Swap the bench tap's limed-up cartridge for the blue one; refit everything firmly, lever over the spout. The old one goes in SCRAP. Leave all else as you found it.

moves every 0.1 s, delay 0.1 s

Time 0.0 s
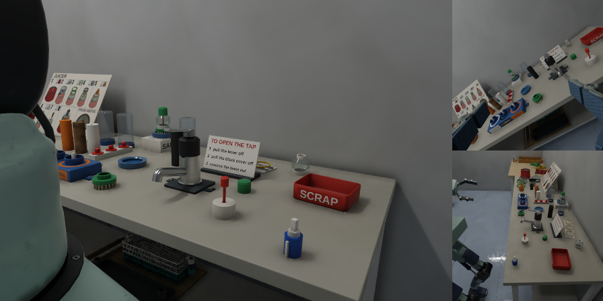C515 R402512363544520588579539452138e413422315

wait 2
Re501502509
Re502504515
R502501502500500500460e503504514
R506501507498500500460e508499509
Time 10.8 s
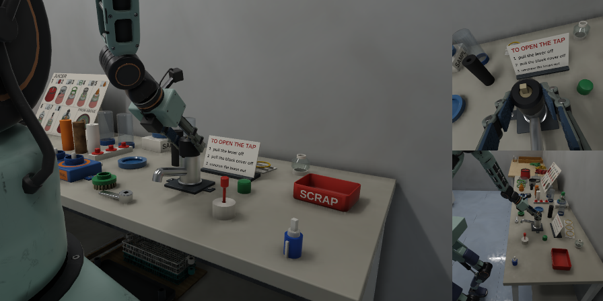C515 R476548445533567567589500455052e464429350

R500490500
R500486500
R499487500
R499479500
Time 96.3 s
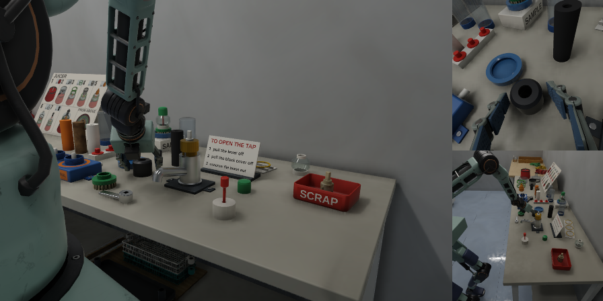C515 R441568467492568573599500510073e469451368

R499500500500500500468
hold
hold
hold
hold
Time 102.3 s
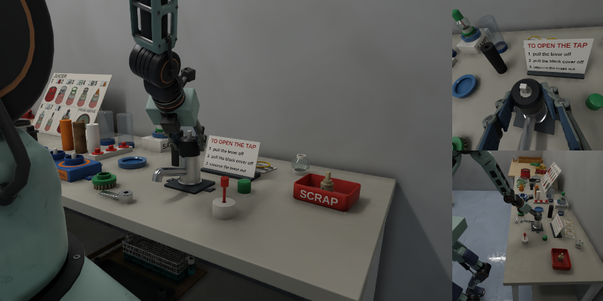C515 R477547445512567573599500484051e477428346

R501498500
R501499500499500500522
hold
hold
R499502499
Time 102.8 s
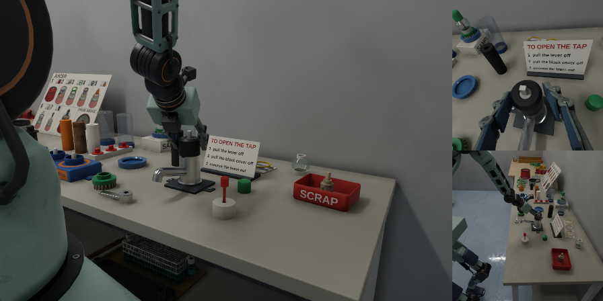C515 R477547445512567573599500484059e477427345

R499501499
R499494493500499500500
R498486486501498501500
R494479480502497501500
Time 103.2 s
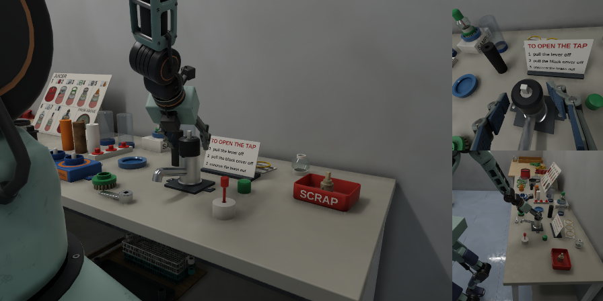C515 R477546444512568573599500484074e476426344

R490479477502495502500e512485470
R479488476503491503500e528494475
R468499476505487504471e540506485
R458509477508485504500e545517498
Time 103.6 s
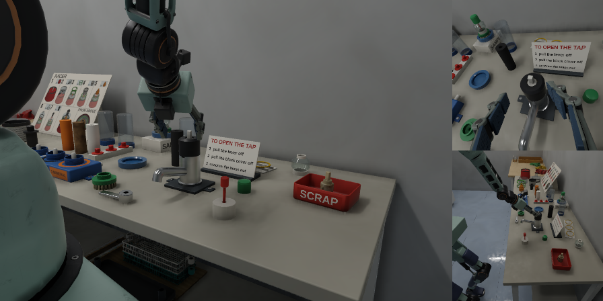C515 R472538434504565576600503493074e482421333

R455515479510484504500e550530509
R456519479511484504500e553542517
R463523478512484505500e552551521
R475529477512485504500e551561520
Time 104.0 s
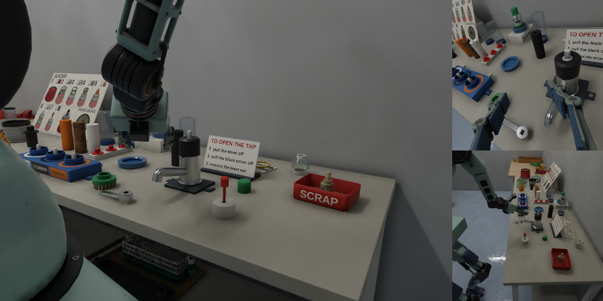C515 R453543424483554582598507516072e502432336

R485534476512486503500e551570515
R495533479511489503500e544566506
R501528483508492502500e532553498
R504523487506494501500e523540495
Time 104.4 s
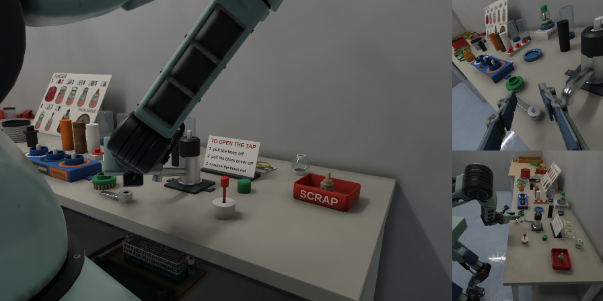C515 R446556415464538585593508536045e522459342

R504517491505495501500e516527495
R502510494e508515497
hold
hold
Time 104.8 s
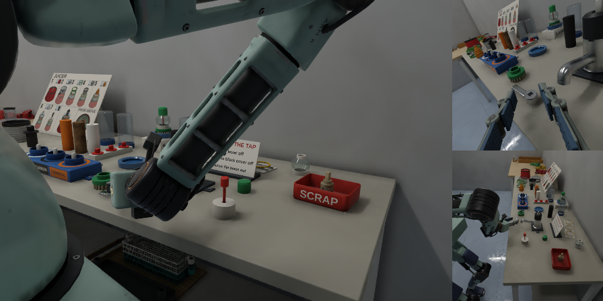C515 R447563411458530585590507543045e529472341

hold
R497506507
R495511512
R494512514
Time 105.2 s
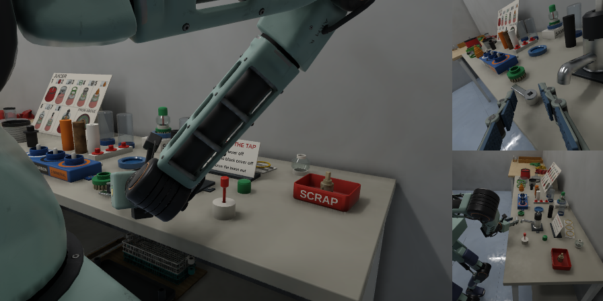C515 R447563411458531585590507543045e529473342

R495510511
R496508509
R497506507
R498503504
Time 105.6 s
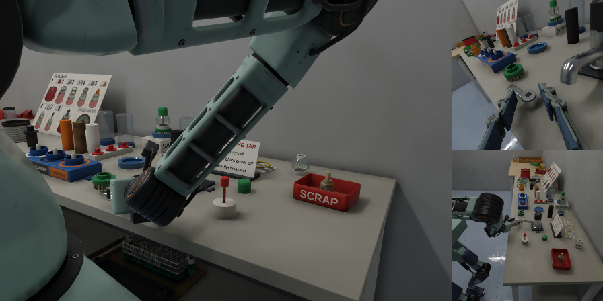C515 R445568417457531585590507543045e527478346

hold
R500500501
R500500501500499500473
R500500500
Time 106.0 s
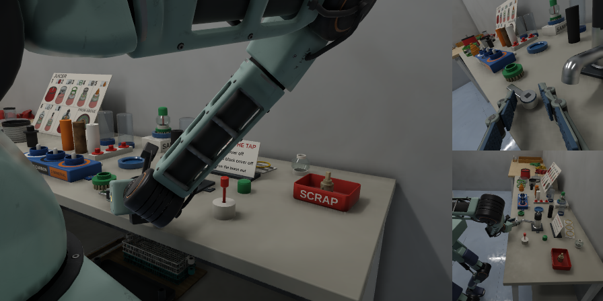C515 R444569418458531585590507543045e527479347

hold
hold
hold
hold
